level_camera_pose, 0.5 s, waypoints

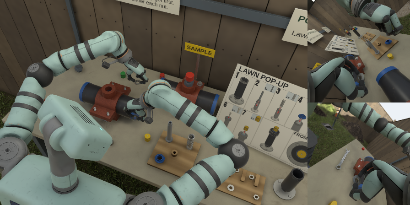R -75 851 623, 0 100 -1, -88 0 48, 11, tips 14 22 91, 15 54 92, 5 38 53. L -70 836 791, 0 100 0, -95 0 32, 11, tips 14 -23 91, 14 -55 92, 5 -38 53. Base. Camera 1018, 0 77 63, 100 1 0
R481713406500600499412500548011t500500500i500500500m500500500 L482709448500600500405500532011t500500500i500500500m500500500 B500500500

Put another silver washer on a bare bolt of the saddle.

R481713406500600499412500548000t500508497i501492497 L482709448500600500405500532000t501492497i501508497 B520611504
